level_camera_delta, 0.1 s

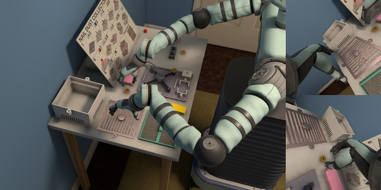R -59 1100 945, 1 100 1, -97 1 -24, 35, tips 13 16 104, 20 63 105, 6 63 106. L -62 1031 718, 0 100 0, 95 0 -31, 81, tips 13 10 103, 18 -89 104, 3 -90 105. Base. Camera 1166, 1 78 62, 100 -1 0

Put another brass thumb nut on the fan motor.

R492513497500501501501t500500500i500500500m500499500 L497514500 B500500500
